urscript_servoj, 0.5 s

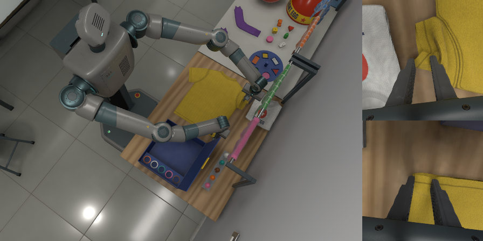R joints 70 -11 -90 39 -105 77 -38, 687 116 22, -1 1 -100, -100 0 1, 29. L joints 74 35 -96 46 91 -69 -79, 745 432 23, 0 0 -100, -100 0 0, 27. Torso joints 776. Base. Camera 711 -343 1586, -15 26 -95, 83 55 1
servoj([1.2183, -0.1920, -1.5750, 0.6821, -1.8303, 1.3411, -0.6665]) # right
rq_move(197) # right
servoj([1.2857, 0.6119, -1.6802, 0.7963, 1.5916, -1.2084, -1.3725]) # left
rq_move(201) # left
set_torso([0.776])
set_base([0.000, 0.000, 0.0000])

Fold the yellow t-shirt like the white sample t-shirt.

servoj([1.2038, -0.2142, -1.5782, 0.6241, -1.8305, 1.3241, -0.6990]) # right
rq_move(199) # right
servoj([1.2654, 0.5932, -1.6726, 0.7552, 1.5905, -1.1944, -1.3946]) # left
